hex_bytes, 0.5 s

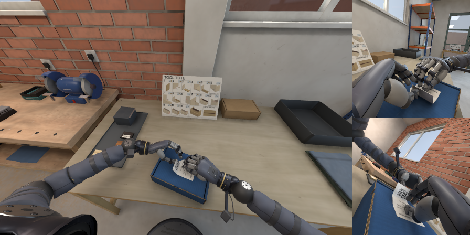R 47 523 231, -67 61 42, -52 -79 31, 8, tips 16 37 123, 21 60 125, 4 60 125, -13 60 121, -27 63 109. L 3 503 262, 72 55 -42, -69 47 -55, 18, tips 16 -32 123, 21 -65 125, 3 -65 125, -13 -65 122, -28 -64 109. Base. Head 11 43. Camera 616, 0 68 73, 100 0 0

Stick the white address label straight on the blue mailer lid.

800800800800800800A157F67D28048008008008008008008008008008008008008067FE7FD800800800A967FB82880C8008008008008008008008008007F37DF800800800800800800
